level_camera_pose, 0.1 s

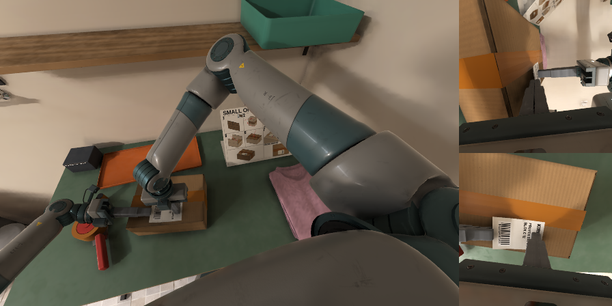R -199 636 221, 0 100 0, 99 0 10, 0. L -303 629 210, 96 27 10, 27 -96 3, 0. Base. Head -22 52. Camera 1563, 0 79 61, 100 0 0
R450659305500600500599500510000 L424657303596527510527404503000 B500500500 E500500

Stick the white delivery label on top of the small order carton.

R450661305500600500599500511000 L424657303595528510528404503014
